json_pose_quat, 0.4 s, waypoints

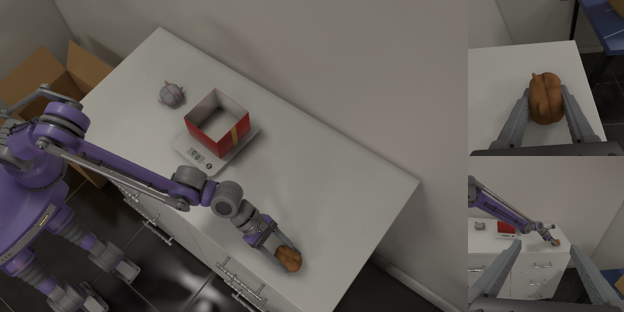R 409 -95 1205, 28 94 -22, 96 -26 11, 80. L 697 397 839, 78 1 -62, 2 -100 0, 43. Camera 857 143 2013, -35 30 -89, 78 62 -9
{"right": {"position": [0.409, -0.095, 1.205], "rotation": [0.345, -0.598, -0.502, -0.521], "gripper": 0.080}, "left": {"position": [0.697, 0.397, 0.839], "rotation": [0.002, -0.900, -0.008, -0.436], "gripper": 0.043}}

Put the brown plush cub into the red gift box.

{"left": {"position": [0.696, 0.396, 0.851], "rotation": [0.008, -0.901, -0.010, -0.434], "gripper": 0.042}}
